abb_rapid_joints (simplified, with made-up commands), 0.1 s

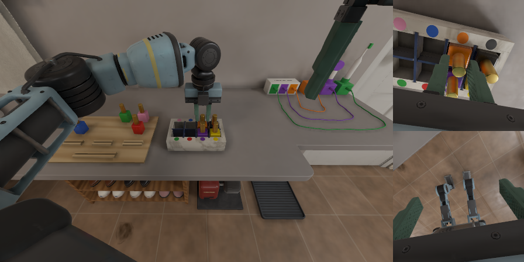R joints 161 26 -85 93 -53 108 -105, 422 -100 328, 0 0 -100, 0 -100 0, 110. L joints 130 25 -91 72 96 -93 67, 625 165 88, 1 -1 -100, 35 -94 1, 27. Torso joints 318. Base. Camera 220 30 405, 69 27 -67, 36 -93 0
T_ROB_R: MoveAbsJ [160.9,25.9,-85.2,93.0,-53.1,107.7,-105.4], v10, fine, tool0;
T_ROB_R: g_MoveTo 110.0;
T_ROB_L: MoveAbsJ [130.4,25.4,-91.2,71.7,95.5,-93.3,67.1], v10, fine, tool0;
T_ROB_L: g_MoveTo 26.5;
Set_torso [318.2];
Set_base [0.0,0.0,0.0];

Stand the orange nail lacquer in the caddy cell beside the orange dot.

T_ROB_L: MoveAbsJ [130.8,25.3,-90.9,71.5,95.7,-93.8,67.1], v20, fine, tool0;
Set_base [-0.1,0.0,0.0];
